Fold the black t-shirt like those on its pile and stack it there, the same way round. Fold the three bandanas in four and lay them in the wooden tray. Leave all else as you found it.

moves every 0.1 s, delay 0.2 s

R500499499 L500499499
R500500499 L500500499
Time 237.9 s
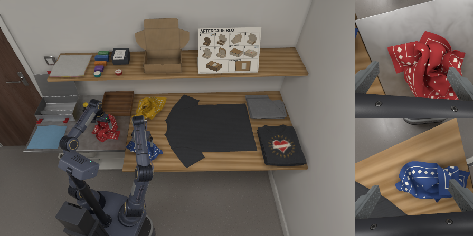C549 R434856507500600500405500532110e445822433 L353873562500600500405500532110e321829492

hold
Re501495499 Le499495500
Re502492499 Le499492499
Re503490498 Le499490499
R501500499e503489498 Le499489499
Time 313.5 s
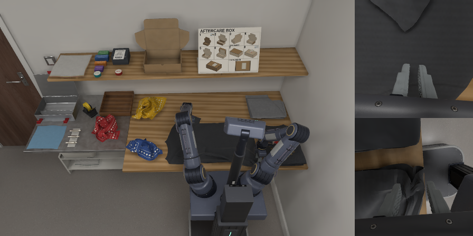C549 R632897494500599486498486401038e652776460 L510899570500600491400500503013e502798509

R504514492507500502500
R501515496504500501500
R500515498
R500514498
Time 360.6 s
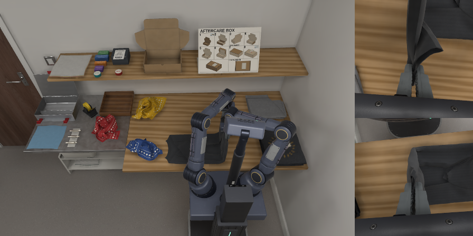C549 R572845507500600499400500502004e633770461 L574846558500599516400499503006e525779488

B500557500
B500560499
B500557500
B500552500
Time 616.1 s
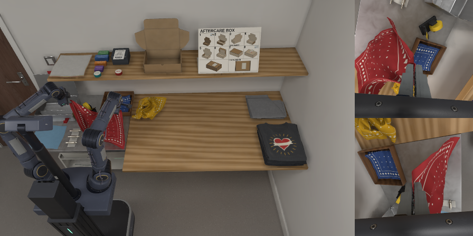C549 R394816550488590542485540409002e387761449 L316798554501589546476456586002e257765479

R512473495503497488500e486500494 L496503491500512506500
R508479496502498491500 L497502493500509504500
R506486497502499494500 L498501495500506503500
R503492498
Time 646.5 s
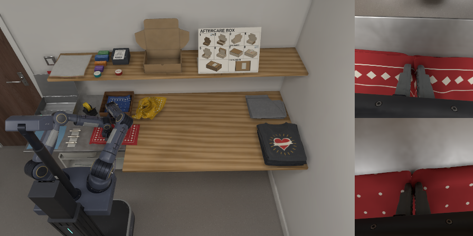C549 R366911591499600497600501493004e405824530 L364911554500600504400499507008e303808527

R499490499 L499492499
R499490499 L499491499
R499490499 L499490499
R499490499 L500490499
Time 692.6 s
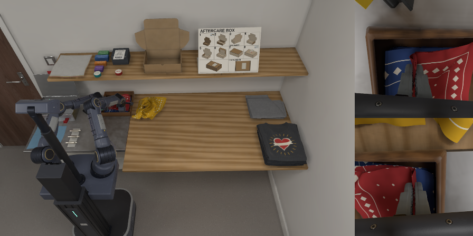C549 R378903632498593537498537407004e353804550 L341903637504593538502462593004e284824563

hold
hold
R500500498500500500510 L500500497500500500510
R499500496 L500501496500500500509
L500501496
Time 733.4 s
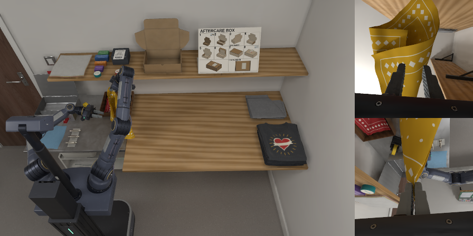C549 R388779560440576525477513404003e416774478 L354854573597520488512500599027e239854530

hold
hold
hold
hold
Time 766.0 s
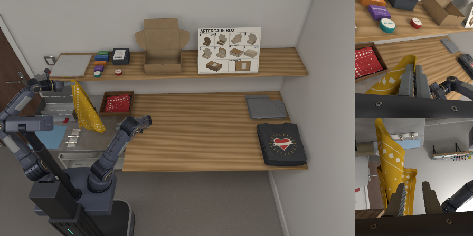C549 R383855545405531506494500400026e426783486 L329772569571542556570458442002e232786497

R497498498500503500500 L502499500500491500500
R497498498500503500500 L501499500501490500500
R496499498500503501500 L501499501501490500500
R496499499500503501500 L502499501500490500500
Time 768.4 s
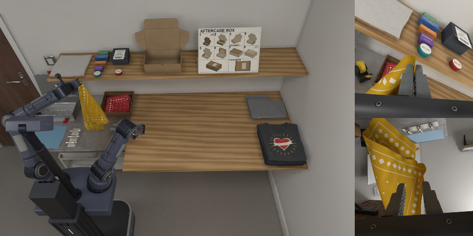C549 R375854544409527533466500406026e422777477 L335772575506543590590458513002e262770493

R495499499500504500500 L501499501500490500500
R495499499500503500500 L501499501500491500500
R495499499500503500500 L501499500501492500500
R496498500 L500500500501493500500
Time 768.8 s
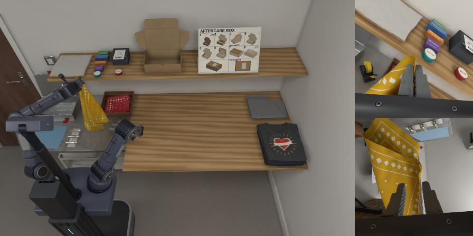C549 R374854544411526538461500408026e421776475 L336772576493543590587459526002e270771497

R497498499501501500500 L500499500500494500500
R497499499501501500500 L499499500500496500500
R498500499500501500500 L499499499
hold
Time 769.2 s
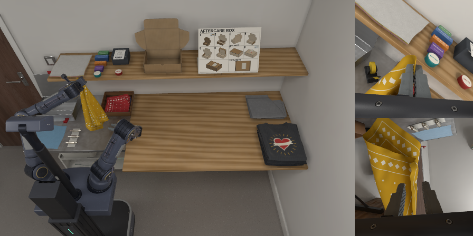C549 R372854545412526540458500409026e421775475 L337772576484543589584459535002e277772498

R499499499
hold
hold
hold
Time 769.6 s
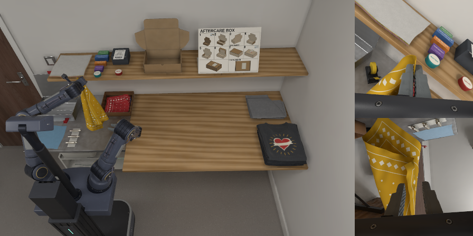C549 R372854545413526541457500409026e421775475 L337772576483542589583458536002e277772499

hold
R498499499
hold
hold
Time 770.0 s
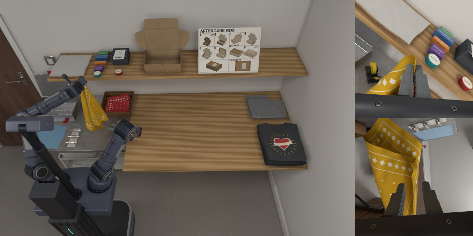C549 R372854545412526541458500409026e421775474 L337772576483542589584458536002e277772499

hold
hold
hold
hold
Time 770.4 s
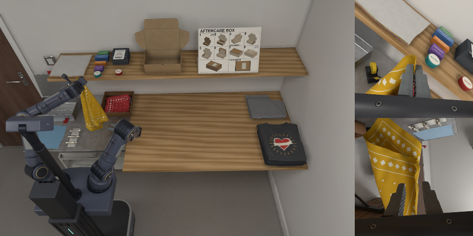C549 R372854545412526541458500409026e421775474 L337772576483542589584458536002e277772499

hold
hold
hold
hold
hold
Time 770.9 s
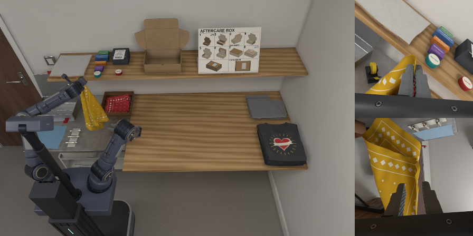C549 R372854545412526541458500409026e421775474 L337772576483542589584458536002e277772499

hold
hold
hold
hold
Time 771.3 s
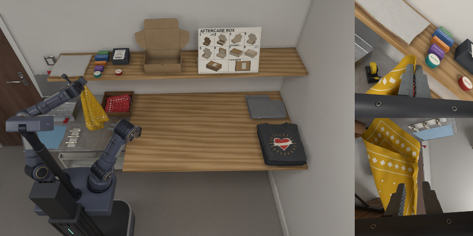C549 R372854545412526541458500409026e421775474 L337772576483542589584458536002e277772499

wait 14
R498500500
R495500502500499500500
R492501504500497501500
R490502506501496501500
R488503507501496501500
R486503508501496501500
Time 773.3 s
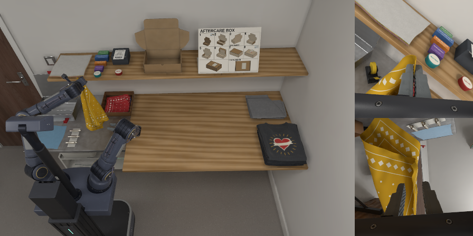C549 R370854546411525539460500408026e421776476 L337772576483542589584458536002e277772499

R484503508500495501500
R484503507500495501500
R484503506501495501500
R484503506501495501500
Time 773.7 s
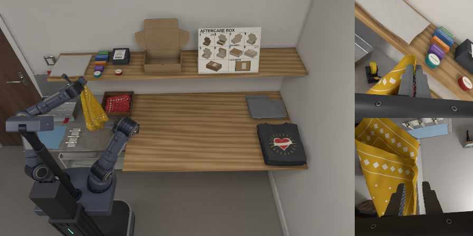C549 R364856550408523532467500406026e423780483 L337772576483542589584458536002e277772498

R483503505500496501500
R483503504500497501500
R483503504
R484503504500499500500
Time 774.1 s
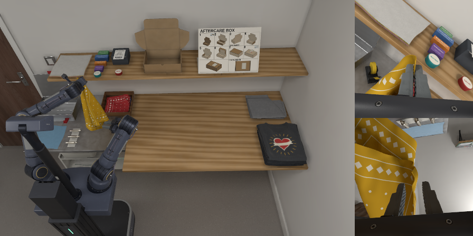C549 R357858553406521526473500404026e423783489 L337772576483542589584458536002e277772498

R483504503500499500500
R483503502500498500500
R484503502
R487502501
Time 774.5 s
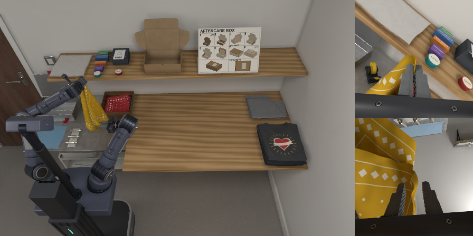C549 R350859555405521524475500403026e423786494 L337772576483542589584458536002e277772498

R490501500
R493501500501499500500
R496500499
hold
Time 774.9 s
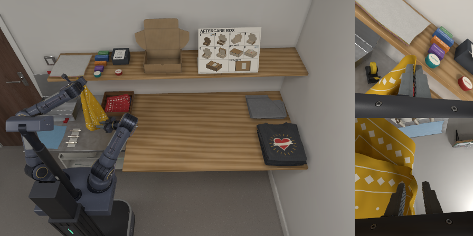C549 R346860556405521523476500403026e422787497 L337772576483542589584458536002e277772498

hold
hold
R500499499500500500474
R501499499
R501499499
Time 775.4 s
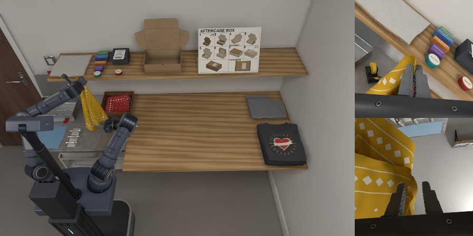C549 R345861556405521523477500403026e422788497 L337772576483542589584458536002e277772498

hold
hold
hold
hold
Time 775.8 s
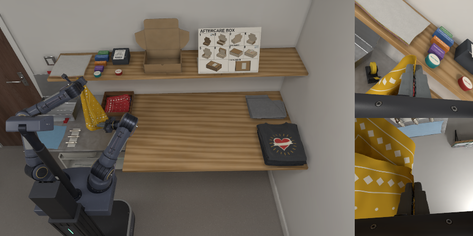C549 R346860556405521523477500403002e422788497 L337772576483542589584458536002e277772498

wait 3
R503498499500501498500 L498500498499499499500
R507497498500501496500 L496501496498498497500
R512495497501501494500 L494503494497497495500
R515494497502501492500 L491505492497496494500
R520492497502501490500 L489507491496495493500
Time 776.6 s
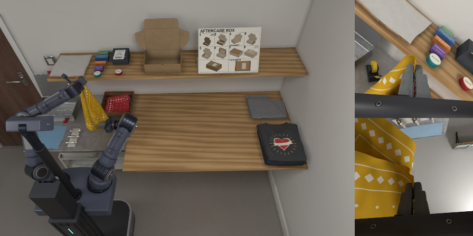C549 R347860556406523523476501403002e421786495 L336772576482544588582457538002e277772498

R523490497502501489500 L489507490495494491500
R524488497502501488500 L489508490494494490500
R524487496502501488500 L489508490494494491500
R523486496502501488500 L489508489495494492500
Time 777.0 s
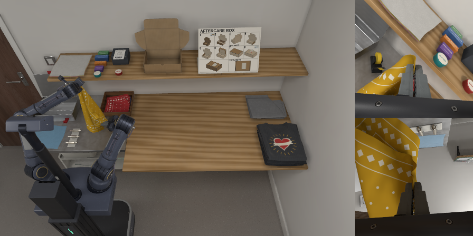C549 R356857555410535526475507403002e419779487 L333775573481551584575452546002e274771497

R523486496502501488500 L490507489495494492500
R523486496503501488500 L490507490495494492500
R522485497503502488500 L490507490496495492500
R522483497503502487500 L491507490496495492500
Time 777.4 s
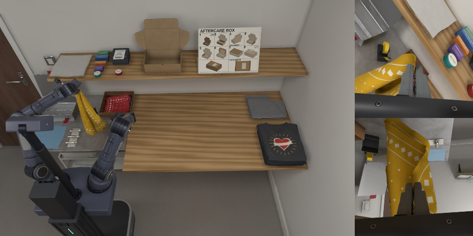C549 R366851553418550528475514404002e415772476 L329779569481560578564447556002e271771496

R521482496502501487500 L491507490495495492500
R521482496502501487500 L491507490495495492500e491501500
R520482496502501488500 L492507489496495492500
R518481495503501488500 L492507490496494493500
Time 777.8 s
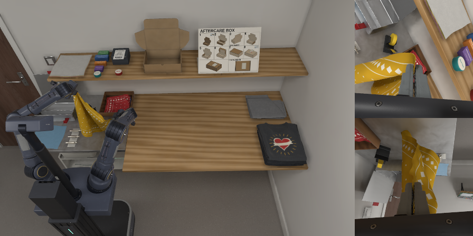C549 R376845552429563532476521405002e411768466 L325782565483567572553444564002e267770494

R518480494503502488500 L493508489495495493500
R517479493503502487500 L493508489495495492500
R516479493502501487500 L493507489496495492500
R516478494502501488500 L494508489496495493500
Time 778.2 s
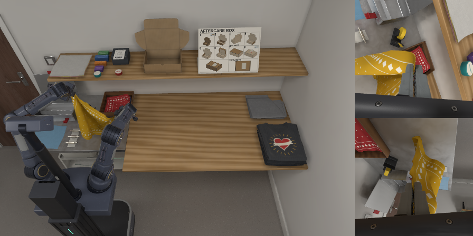C549 R385837550442573536479529407002e408766457 L322786561485573566542444571002e263770493

R516477495502501488500 L494508489496495493500
R515476494503501487500 L494508488496495493500
R514476494503502487500 L494508488496496493500
R513475494503502487500 L494508487496496493500
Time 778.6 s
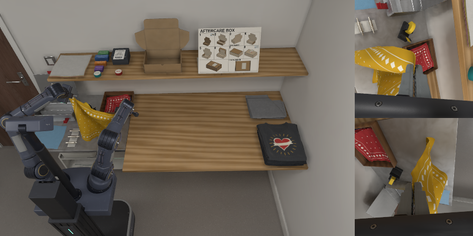C549 R392828548457582539483535408002e405765449 L319789557489579561530444577002e259770490

R511476496502501488500 L494508487496495493500
R510476495502501488500 L494508487496495493500
R509475494502501488500 L494509487496495493500
R508473491503502487500 L495509484496495493500
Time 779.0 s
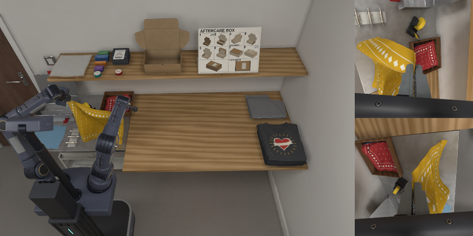C549 R398817546474587542488541409002e403765443 L317793552493583556519446582002e255769486

R507475491503502488500 L495509484496496493500
R505476491502501489500 L495508485496496494500
R504480493501501491500 L495507487496497495500
R503485494501501493500 L497505490497498496500
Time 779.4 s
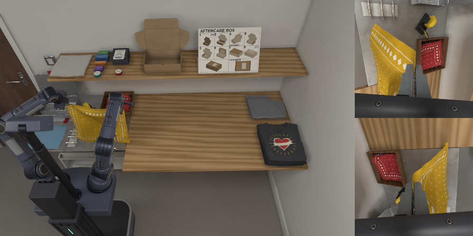C549 R402807543491588546493545411002e402765438 L315797547498586550508450586002e251768480

R501490495501500495500 L498503493499498497500
hold
L499500498
hold
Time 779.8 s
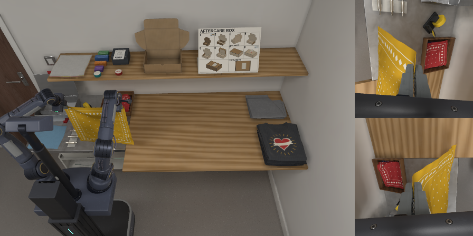C549 R403800540501588547497547412002e401765437 L314800543502588547502453588002e248767475

hold
hold
hold
hold
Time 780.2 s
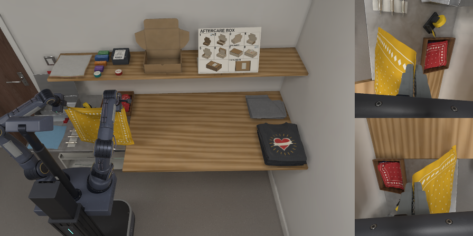C549 R403800540502588547498547412002e401765437 L313800542502588547502453588002e248767474

hold
hold
hold
hold
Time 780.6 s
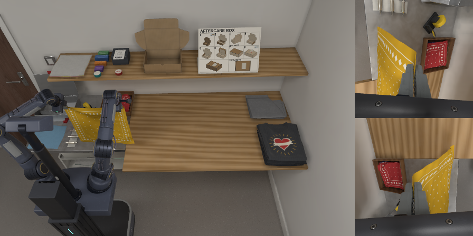C549 R403800540502588547498547412002e401765437 L313800542502588547502453588002e248767475

hold
hold
hold
hold
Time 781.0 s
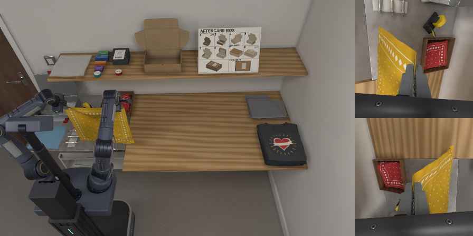C549 R403800540502588547498547412002e401765437 L313800542502588547502453588002e248767475

hold
hold
hold
hold
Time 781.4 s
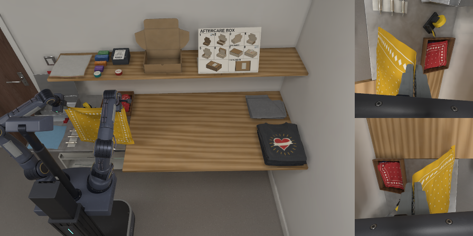C549 R403800540502588547498547412002e401765437 L313800542502588547502453588002e248767475

R500502497 L499503497
R501505494 L498506494
R502509490 L497510490
R502514486501499500500 L496514486500500501500
R502517480 L497518481
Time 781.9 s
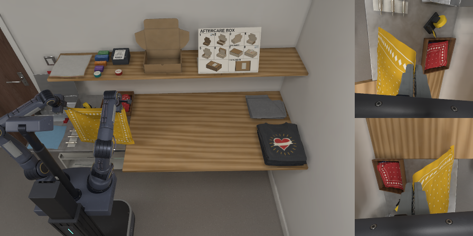C549 R403801540502588547498547412002e401765435 L313801542502588547502453588002e248767473

R500519479 L499520479
R499519489 L500519488
R499518503 L500517503
R500517518 L500516518
